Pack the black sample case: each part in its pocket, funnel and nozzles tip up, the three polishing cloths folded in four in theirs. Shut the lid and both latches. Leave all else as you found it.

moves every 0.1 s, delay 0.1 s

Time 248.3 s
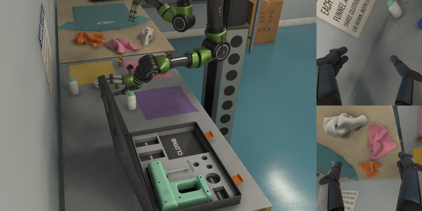C535 R458665751476594524485521403126t500425646i512574647m488574647e534652676 L442685552406533505531581550099t500559645i512442647m488442647e564651582

L496502528520486503500
L501503526520486502500
L506504524520486502500
L511504522520487501500
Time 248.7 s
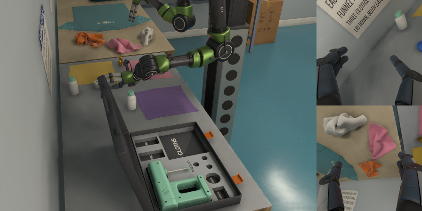C535 R458665751476594524485521403126t500425646i512574647m488574647e534652676 L439686561405530496519569570099t500559645i512442647m488442647e569650582

L515504519521487501500
L520505517521487500500
L524505514521487500500
L528505510521488500500
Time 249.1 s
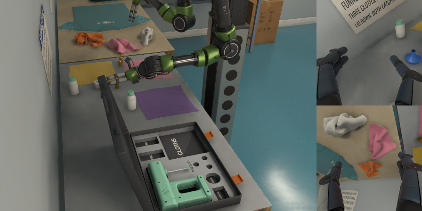C535 R458665751476594524485521403126t500425646i512574647m488574647e534652676 L443688568406531489507551586099t500559645i512442647m488442647e576648582

L530505507521488499500
L532506505520488499500
L533506503520488499500
L532509502518489500500
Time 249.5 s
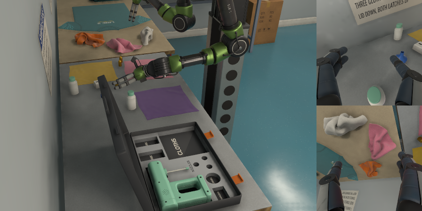C535 R459665751476594524485521403126t500425646i512574647m488574647e534652676 L452689570408535483494530595099t500559645i512442647m488442647e586645584

L529512501516491502500
L524517501513493503500
L520521500510494505500
L516526500507496506500
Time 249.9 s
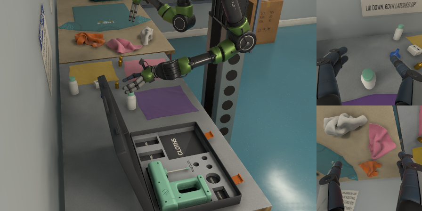C535 R459665751476594524485521403126t500425646i512574647m488574647e534652676 L461693571409537480484512598099t500559645i512442647m488442647e593641586

L512529500505497508500
L509529500503498508500
L507528501502498508500
L506524501502498507500
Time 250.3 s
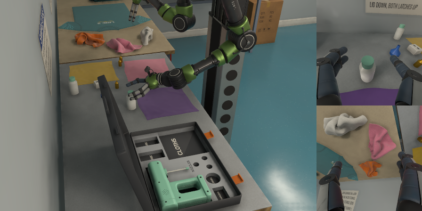C535 R459665751476594524485521403126t500425646i512574647m488574647e534652676 L465701571407532479479504598099t500559645i512442647m488442647e593641588

L505520501502499506500
L504515500501499504500
L503510499
hold
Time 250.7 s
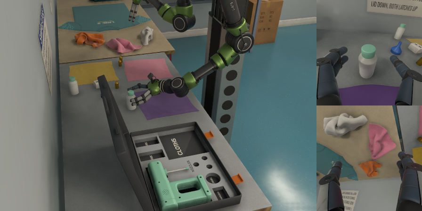C535 R459665751476594524485521403126t500425646i512574647m488574647e534652676 L467708572406525478478500597099t500559645i512442647m488442647e590643587

L501503500500500501500
hold
L500500500
hold
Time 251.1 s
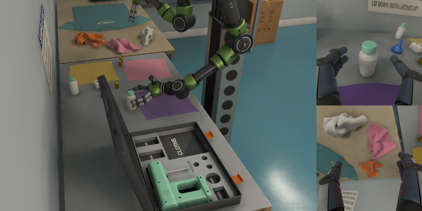C535 R459665751476594524485521403126t500425646i512574647m488574647e534652676 L467710572406524478477500597099t500559645i512442647m488442647e589643586

hold
hold
hold
L500500499
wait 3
L501501500t500491500i500508500m500508500
L501502500t500487500i500512500m500512500
L501504500t500487500i500512500m500512500
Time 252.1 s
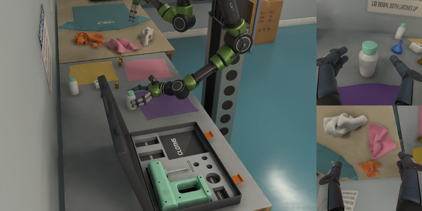C535 R459665751476594524485521403126t500425646i512574647m488574647e534652676 L467710571405524478477500597096t500557645i512444647m488444647e589643587

L501506500t500488500i500512500m500512500
L501507500t500494500i500512500m500512500
L502507500t500491500i500507500m500507500
Lt500497500i500502500m500502500
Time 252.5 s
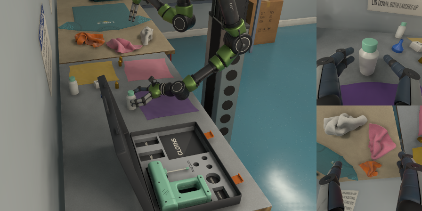C535 R459665751476594524485521403126t500425646i512574647m488574647e534652676 L467712572405524478477500597066t500542645i512459647m488459647e588644586

L502504500t500493499i500505499m500505499
Lt500481496i500516497m500516497
Lt500495500i500504500m500504500
Lt500505501i500497501m500497501
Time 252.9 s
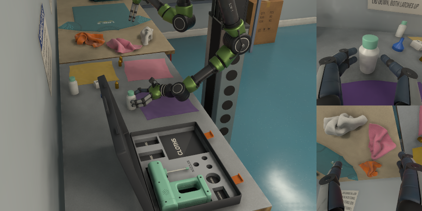C535 R459665751476594524485521403126t500425646i512574647m488574647e534652676 L468713572405524478477500597047t500532644i512467646m488467646e587644586

Lt500511502i500493501m500493501
Lt500507501
Lt500502500i500498500
Lt500495500i500504500m500504500
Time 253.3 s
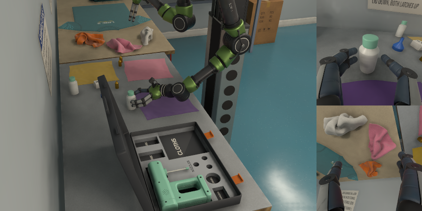C535 R459665751476594524485521403126t500425646i512574647m488574647e534652676 L468713572405524478477500597056t500537646i512464646m488465646e587644586

hold
L500500499t500495500i500505500m500505500
Lt500495500i500505500m500505500
Lt500495500i500505500m500505500
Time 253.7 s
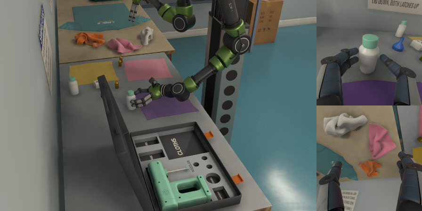C535 R459665751476594524485521403126t500425646i512574647m488574647e534652676 L468713572405524478477500597048t500533646i512468646m488468646e587644586

Lt500495500i500505500m500505500
Lt500495500i500505500m500505500
Lt500496499i500503500m500503500
Lt500488496i500509498m500509498
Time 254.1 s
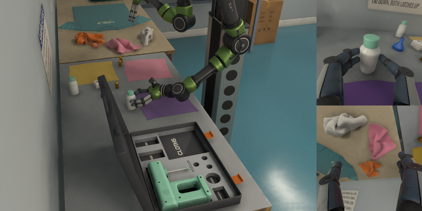C535 R459665751476594524485521403126t500425646i512574647m488574647e534652676 L468713571405524478477500597040t500529646i512472647m488472647e587644586

Lt500480493i500515496m500515496
Lt500479493i500517495m500517495
Lt500479493i500519495m500518495
hold
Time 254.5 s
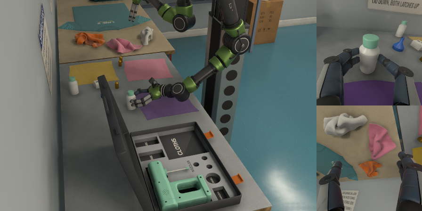C535 R459665751476594524485521403126t500425646i512574647m488574647e534652676 L468713571405524478477500597037t500526645i512472647m488472647e587644586

hold
L500498500
L500496500
L500491500
L499487500
L497484501499501500500
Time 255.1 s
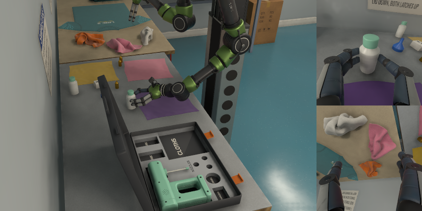C535 R459665751476594524485521403126t500425646i512574647m488574647e534652676 L468712572405524478477500597037t500526645i512472647m488472647e588644586

L494482502497502501500
L490482504495504501500
L486482506492506502500
L482485508489508502500
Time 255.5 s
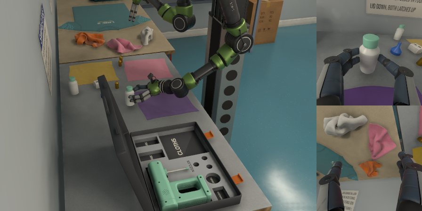C535 R459665751476594524485521403126t500425646i512574647m488574647e534652676 L466707572405523479479502598037t500526645i512472647m488472647e589643586

L478489510486510503500
L475493511484512503500
L474497512482513503500
L475499511481514503500
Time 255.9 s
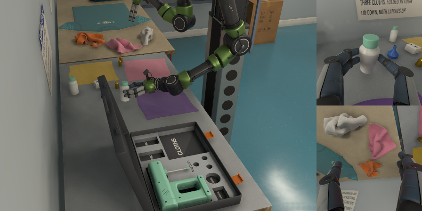C535 R459665751476594524485521403126t500425646i512574647m488574647e534652676 L459703575403518486489516598037t500526645i512472647m488472647e586645584

L476500509481515503500
L478501506481515503500
L481502504481515502500
L484502501481514501500
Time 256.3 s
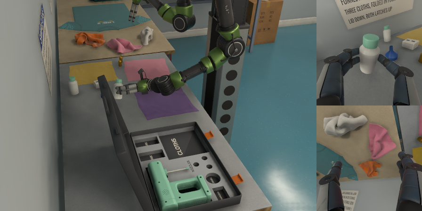C535 R459665751476594524485521403126t500425646i512574647m488574647e534652676 L451703579401513498503536593037t500526645i512472647m488472647e579647582

L486502498481514501500
L490502494480514501500
L493501491480515500500
L497501488480515500500
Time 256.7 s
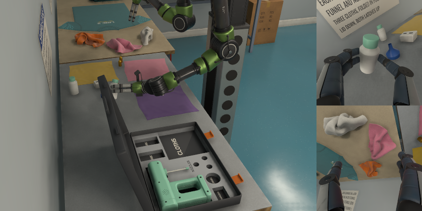C535 R458665751476594524485521403126t500425646i512574647m488574647e534652676 L446703579401513511516555582037t500526645i512472647m488472647e572649582

L500500486481514499500
L504500484481514499500
L506499482480514498500
L510500480480514498500
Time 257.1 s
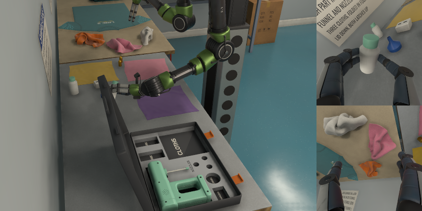C535 R458665751476594524485521403126t500425646i512574647m488574647e534652676 L446704575404517524529571564037t500526645i512472647m488472647e568650582

L512499479480514498500
L513499477480514497500
L515498476480513497500
L517498475480513496500
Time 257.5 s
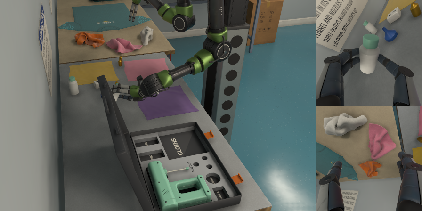C535 R458665751476594524485521403126t500425646i512574647m488574647e534652676 L449704569410526534539582542037t500526645i512472647m488472647e565651583

L519498474480513496500
L519498474480513496500
L520497473480513496500t500480494i500519494m500518494
L521497473480513495500
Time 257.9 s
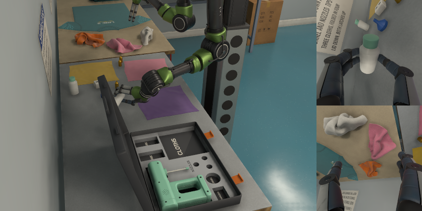C535 R458665751476594524485521403126t500425646i512574647m488574647e534652676 L455704561416538540547587517037t500526645i512472647m488472647e563651584

L522497472480513495500
L522496472480513495500
L522496471480513495500
L522496471480513494500
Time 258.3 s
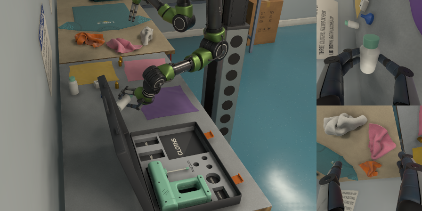C535 R458665751476594524485521403126t500425646i512574647m488574647e534652676 L462703552425551542552585491037t500527645i512473646m488473646e562651584

L522496471480513494500
L523495471480513494500
L523495470480513494500
L522495470480512493500
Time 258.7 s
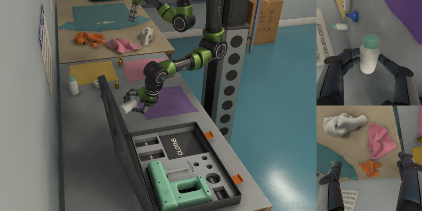C535 R458665751476594524485521403126t500425646i512574647m488574647e534652676 L469702543435565539554576465037t500527645i512473646m488473646e561651584

L522495470480512493500
L521494469480512493500
L521494469480513493500
L520494468481513492500
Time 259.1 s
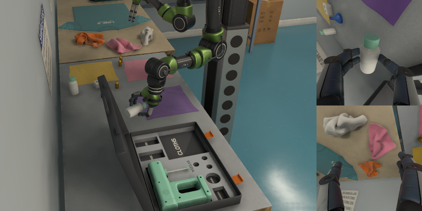C535 R458665751476594524485521403126t500425646i512574647m488574647e534652676 L476701533445577532553562442037t500527645i512473646m488473646e560651585

L518494468481513492500
L517494467481513492500
L516495467480512492500
L515495467480512492500
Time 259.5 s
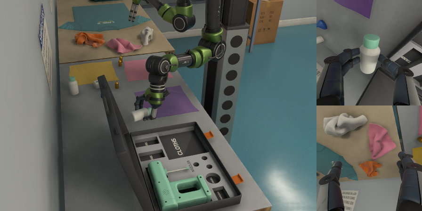C535 R458665751476594524485521403126t500425646i512574647m488574647e534652676 L482700523456587522548544424037t500527645i512473646m488473646e559652584

L513496467481513492500
L511497467482513492500
L508499468482512492500
L505502471484510492500
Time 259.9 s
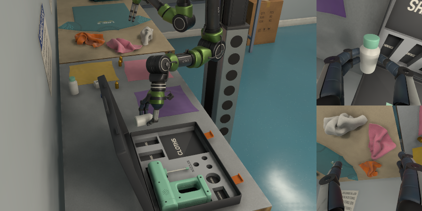C535 R459665751476594524485521403126t500425646i512574647m488574647e534652676 L487699512467594509539522411037t500527645i512473646m488473646e559652584

L502505474486509493500
L500509479489507495500
L499512485492506496500
L498513490
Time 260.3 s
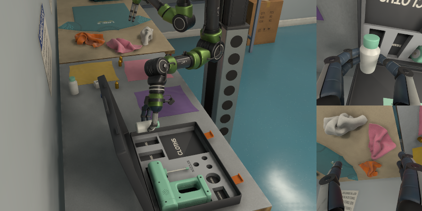C535 R458665751476594524485521403126t500425646i512574647m488574647e534652676 L488700503475597497530505405037t500527645i512473646m488473646e557652582

L498512495
L498510497
L498507499499500500500
hold
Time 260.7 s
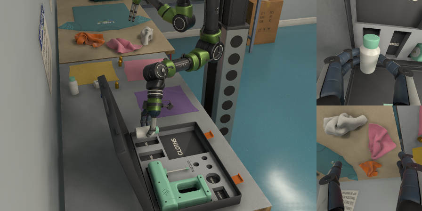C535 R458665751476594524485521403126t500425646i512574647m488574647e534652676 L487704500477597494527501404037t500527645i512473646m488473646e557652581

hold
hold
L501500500
hold
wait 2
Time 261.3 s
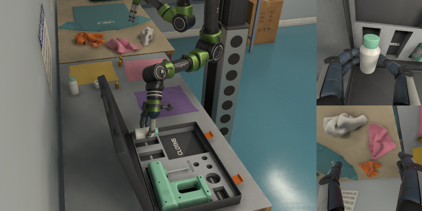C535 R458665751476594524485521403126t500425646i512574647m488574647e534652676 L487705500477597494527500404037t500527645i512473646m488473646e556652581

L501501500
L501502500
L501505500
L501508500
L501510501
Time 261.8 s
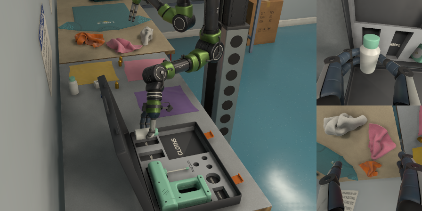C535 R458665751476594524485521403126t500425646i512574647m488574647e534652676 L487706500477597494527500404037t500527645i512473646m488473646e556652581

L501511501
L501511501
L501510500
L501510500
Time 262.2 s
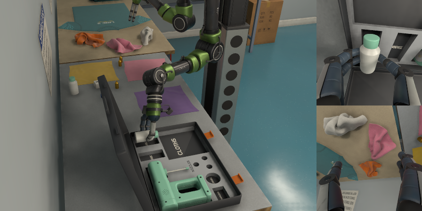C535 R458665751476594524485521403126t500425646i512574647m488574647e534652676 L487710500477597494527500404037t500527645i512473646m488473646e557652581

L501509500
L501509500
L501508500
L501506500
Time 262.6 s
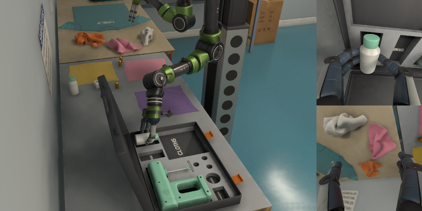C535 R458665751476594524485521403126t500425646i512574647m488574647e534652676 L487713500477597494527500404037t500527645i512473646m488473646e556652581

L501504500
hold
hold
hold
R501500500 Lt500484495i500513496m500513496
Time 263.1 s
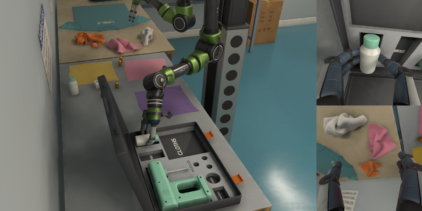C535 R459665751476594524485521403126t500425646i512574647m488574647e534652676 L487714500477597494527500404037t500527645i512473646m488473646e556652581

Lt500495499i500505499m500504499
Lt500501500i500499500m500499500
Lt500502500i500498500m500498500
Lt500502500i500496500m500497500
Lt500503500i500495500m500496500
Li500494500
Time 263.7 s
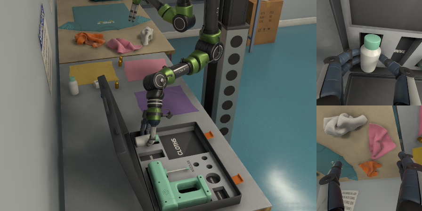C535 R459665751476594524485521403126t500425646i512574647m488574647e534652676 L487715500477597494527500404042t500531645i512473646m488471646e556652581

Li500493500
Li500492501
Li500491501
Li500491501
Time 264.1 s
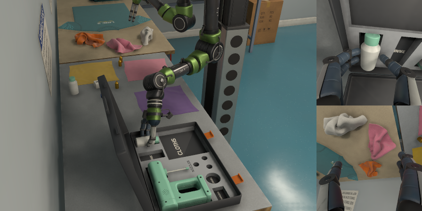C535 R459665751476594524485521403126t500425646i512574647m488574647e534652676 L487715500477597494527500404046t500533645i512472646m488468646e556652581

Li500490501
hold
Li500489500
Li500489500
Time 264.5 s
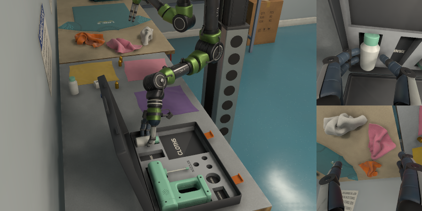C535 R459665751476594524485521403126t500425646i512574647m488574647e534652676 L487715500477597494527500404046t500533645i512471646m488468646e556652581

Li500488500
hold
hold
L500500502i500488501
L501498502
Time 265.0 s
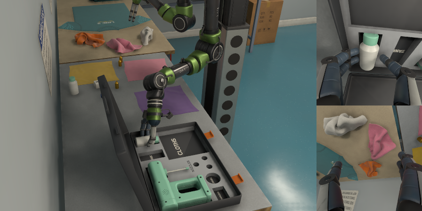C535 R459665751476594524485521403126t500425646i512574647m488574647e534652676 L487714500477597494527500404047t500533645i512469646m488468646e556652581

L501494502
L501490503i500491500
L499484505
L497479508499501500500i500494500
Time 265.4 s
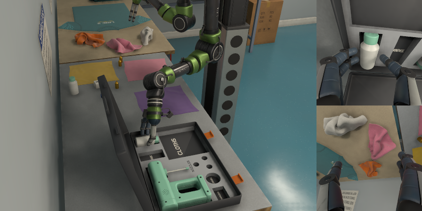C535 R459665751476594524485521403126t500425646i512574647m488574647e534652676 L487713500477597494527501404050t500533645i512464647m488468646e556652581

L494476513499503499500i500497500
L489475519500505498500i500502500
L483476528500507498500t500501500i500507500m500499500
L478478536500509497500i500508500
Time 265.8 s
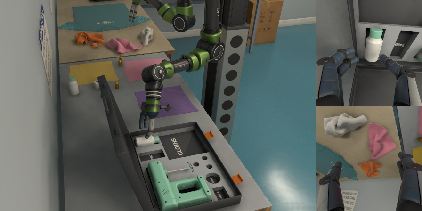C535 R459665751476594524485521403126t500425646i512574647m488574647e534652676 L485706504478597494524499403052t500533645i512459647m488468646e558652582

L473482543500510496500
L469486549500512496500
L466489552501513496500
L466493554501513496500
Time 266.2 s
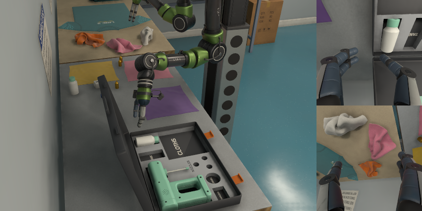C535 R459665751476594524485521403126t500425646i512574647m488574647e534652676 L477700516481598495514498401050t500534645i512466647m488468646e559652580

L465496555501513496500
L465498556502513496500
L465500556502513495500
L465500556501513495500
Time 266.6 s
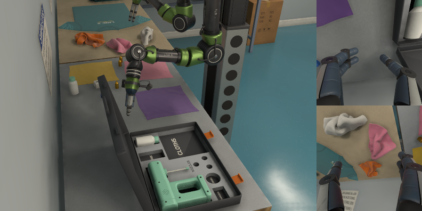C535 R458665751476594524485521403126t500425646i512574647m488574647e534652676 L465698533485599498500498400050t500534645i512467647m488468646e556652576

L466501557501513496500
L466501557501512496500
L467502557501512496500
L467501557500512496500
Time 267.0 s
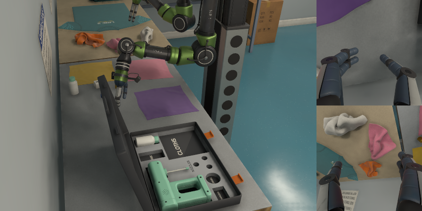C535 R458665751476594524485521403126t500425646i512574647m488574647e534652676 L454699551490600500486499401050t500534645i512467647m488468646e548653574

L468501558500512497500
L469501558500512497500
L470500559500512497500
L471500558500511497500
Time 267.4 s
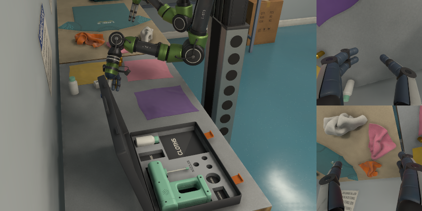C535 R458665751476594524485521403126t500425646i512574647m488574647e534652676 L443699569495600501473499404050t500534645i512467647m488468646e536652576

L473501556500511497500
L476503551499510498500
L480506544499508498500
L484510536500507499500
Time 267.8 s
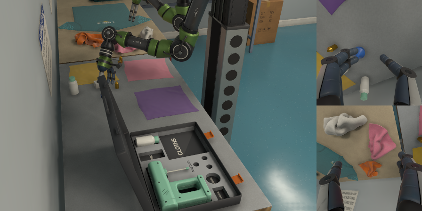C535 R458665751476594524485521403126t500425646i512574647m488574647e534652676 L434700587499600500461500408050t500534645i512467647m488468646e525649581

L489513526500505499500
L493516518
L496516510
L499516504
